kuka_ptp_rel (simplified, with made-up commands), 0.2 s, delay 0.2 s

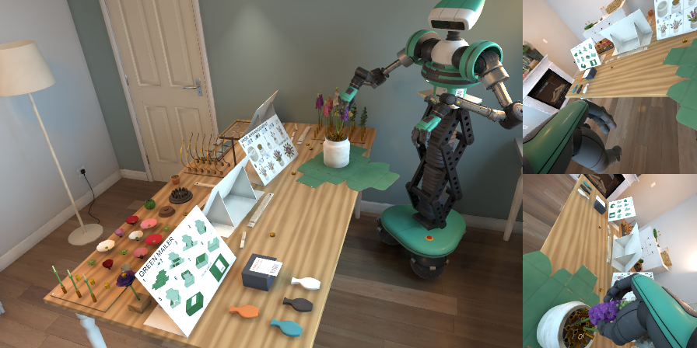R joints 39 34 -38 106 30 -85 13, 526 -164 343, 6 -24 -97, 92 38 -4, 30, tips 15 25 125, 23 68 125, 5 72 125, -10 43 56, -22 41 51. L joints -5 48 6 126 39 -79 23, 419 319 325, 0 0 -100, -100 0 0, 28, tips 15 -25 124, 24 -68 126, 6 -69 125, -10 -40 66, -21 -39 60. Torso joints 447. Base. Camera 1609 1595 1152, -26 -83 -50, -93 35 -9

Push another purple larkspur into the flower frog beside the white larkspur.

R: PTP_REL {A1 0.61, A2 -0.29, A3 0.05, A4 0.16, A5 0.18, A6 -0.82, A7 0.06}
R: GRIP(40.0)
R: SET_ring({ring_x 0.0, ring_y 0.3, ring_z 1.8})
